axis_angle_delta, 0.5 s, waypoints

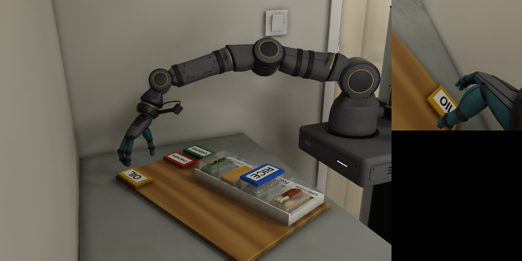R 683 -83 81, -1 1 -100, 88 47 0, 72, tips 12 -3 105, 18 81 105, 4 82 105. Base. Camera 781 806 467, -27 -90 -34, -95 30 -5

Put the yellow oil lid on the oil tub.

position: 1.6 -1.2 -2.9; rotation: -0.10 -0.10 -0.99 5.0; thumb: 0.0 0.0 0.0; index: 0.0 0.0 0.0; middle: 0.0 0.0 0.0
base: 0.0 0.0 0.0
